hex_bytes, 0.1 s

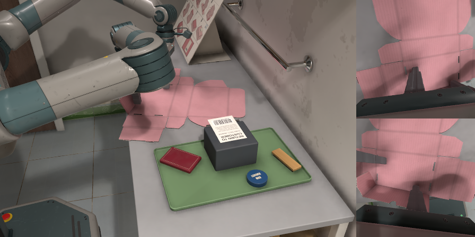R -169 641 1051, 3 99 17, -15 17 -97, 0. L -72 654 1175, -3 98 -20, -13 -21 -97, 0. Base. Camera 1412, -2 57 82, 100 4 0

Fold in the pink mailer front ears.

8638D57AE800800800FFF80772F7A782E800805FF5800800800
